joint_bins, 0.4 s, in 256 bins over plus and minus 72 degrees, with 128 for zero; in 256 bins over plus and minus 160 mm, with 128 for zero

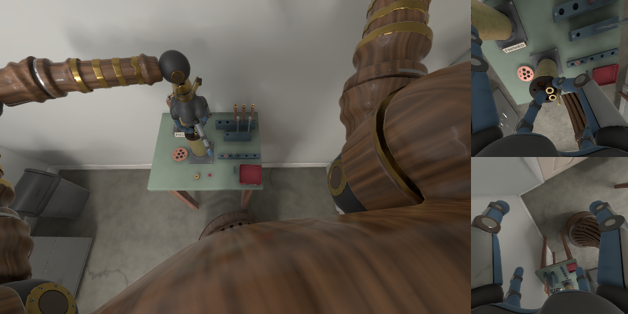R joints 30 107 85 117 72 87 -57, 108 -751 427, 0 0 -100, 0 100 0, 195, tips 0 -110 179, 109 0 179, 0 109 179, -109 0 179. L joints 23 90 -101 114 -95 80 8, 547 -31 217, 0 0 -100, 13 -99 0, 24, tips 0 22 179, 146 0 157, 0 -22 179, -144 0 159. Torso joints 467. Base. Camera 93 -26 829, 39 -16 -91, -37 -93 0

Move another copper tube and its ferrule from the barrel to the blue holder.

128 128 128 128 128 128 128 255 128 128 128 128 128 128 128 128 128 128 128 128 128 128 128 128 128 128 128 0 128 124 128 128 128 128 128 134 128 128 128 128 128 128 128 128
